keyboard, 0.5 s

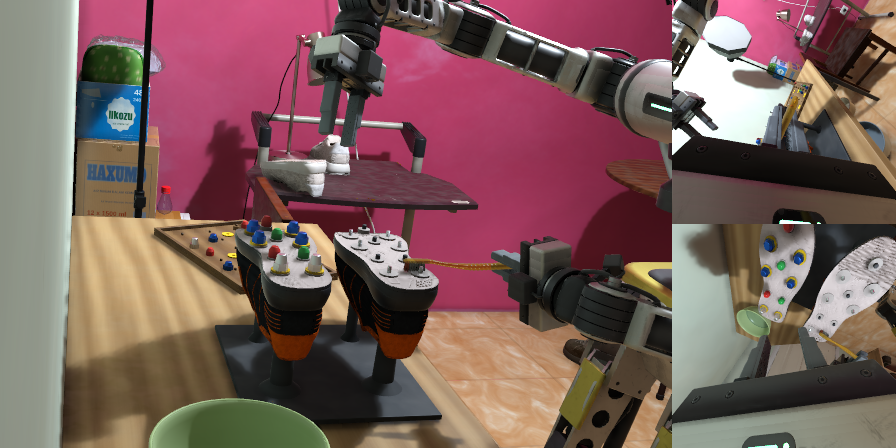R 28 213 1170, -7 88 -46, 65 39 65, 40. L 277 360 1122, -41 7 91, 17 99 0, 8. Base. Camera 1350, 3 28 96, 99 -12 0

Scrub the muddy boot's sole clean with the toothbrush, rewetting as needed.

L> d14 w1 x8
